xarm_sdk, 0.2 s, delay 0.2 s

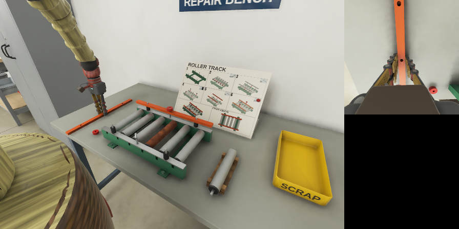R 428 611 24, 0 0 -100, 24 -97 0, 22. Camera 174 -271 498, 56 64 -52, 74 -67 -3
arm.set_servo_cartesian([427.7, 611.0, 24.0, 180.0, 0.0, 13.7])
arm.set_gripper_position(139)

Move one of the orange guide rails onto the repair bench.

arm.set_servo_cartesian([427.6, 610.4, 23.8, 179.9, 0.1, 13.7])
arm.set_gripper_position(230)
